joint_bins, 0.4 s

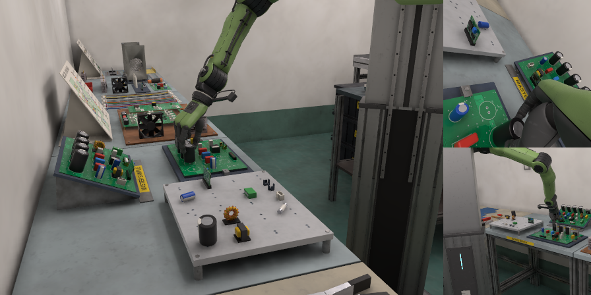R joints -46 60 79 -8 67, 222 -580 25, -5 -14 -99, 96 -28 -1, 17, tips 15 25 124, 16 68 125, 6 44 63, -10 42 56. Torso joints 867. Base. Camera 1205 -19 414, -86 -40 -33, -41 91 -2

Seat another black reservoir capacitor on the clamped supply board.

131 125 126 129 125 4 128 128 128 128 128 128 128 128 128 128 128 128 128 128 128 128
